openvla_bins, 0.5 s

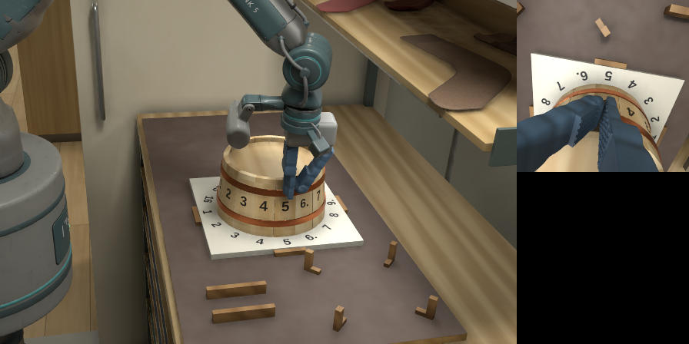R 62 31 1180, -7 83 55, -99 0 -12, 2. Base. Camera 701, 5 -89 -46

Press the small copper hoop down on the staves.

127 105 123 129 123 126 17 128 128 128
